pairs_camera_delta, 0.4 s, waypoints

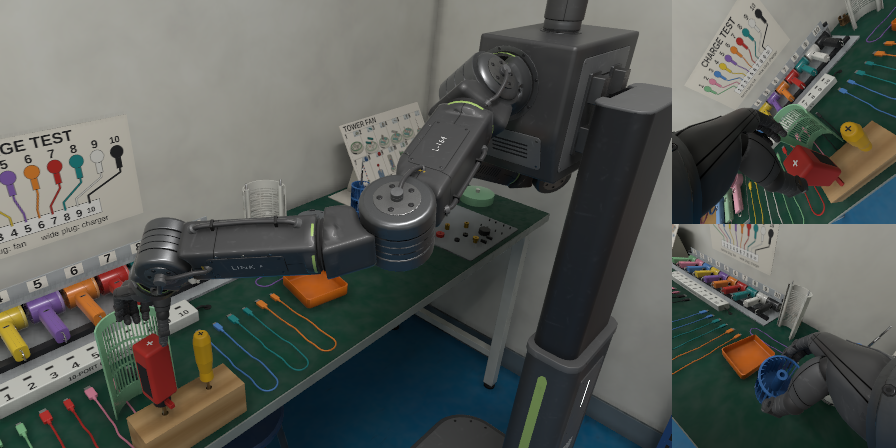R 132 -17 1257, -24 96 13, -84 -28 47, 51, tips 12 6 105, 20 70 105, 5 70 105, -8 35 47, -18 35 43. L -282 158 803, -8 91 42, 67 36 -65, 61, tips 13 -3 104, 18 -76 105, 4 -76 106, -10 -76 102, -23 -75 92. Base. Camera 1582, 2 -88 -48

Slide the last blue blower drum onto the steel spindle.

R: position x=-15 y=-127 z=+6 rotation rx=+0.0 ry=+0.3 rz=-0.5 grip=-15 thumb thumb_x=+0 thumb_y=+15 thumb_z=-1 index index_x=-1 index_y=-7 index_z=-1 middle middle_x=+0 middle_y=-8 middle_z=-2 ring ring_x=+0 ring_y=+0 ring_z=+0 little little_x=+0 little_y=+0 little_z=+0 | L: position x=+0 y=+0 z=+0 thumb thumb_x=+1 thumb_y=+0 thumb_z=+0 index index_x=+1 index_y=+0 index_z=+0 middle middle_x=+0 middle_y=-1 middle_z=+0 ring ring_x=+0 ring_y=+0 ring_z=+0 little little_x=+0 little_y=-2 little_z=-1 | base forward=+0 left=+0 turn_left=+0.0
